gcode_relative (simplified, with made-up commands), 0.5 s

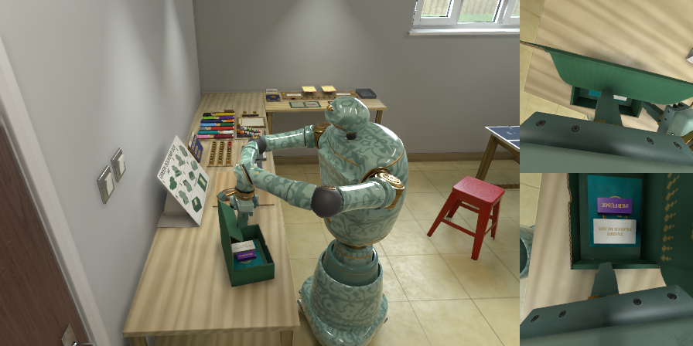R 527 -23 87, 9 29 -95, 97 19 15, 0. L 575 119 205, 14 0 -99, -3 -100 -1, 0. Base. Camera 780 1081 990, -24 -83 -50, -96 28 0

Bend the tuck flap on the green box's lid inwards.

T1 G91 G1 X0.4 Y-3.4 Z17.0 A-0.3 B-0.2 C-0.1 S0.0
T2 G91 G1 X-47.0 Y23.7 Z8.2 A0.5 B-0.5 C-1.8 S0.0
